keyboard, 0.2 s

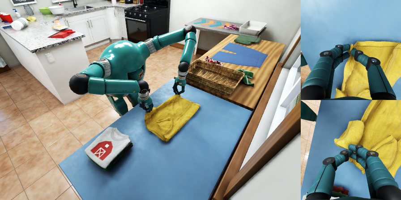R -42 703 698, 7 97 24, 96 0 -27, 0, tips 0 -3 146, 12 2 146, -12 3 147. L 199 744 918, -6 100 6, 73 8 -68, 0, tips 0 7 147, 12 -9 148, -12 -9 147. Base. Camera 1574, -2 66 75, 100 3 0

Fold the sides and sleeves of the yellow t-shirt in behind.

R> d9 r5 s9 i2 e7 l1 L> d3 r1 s3 j1
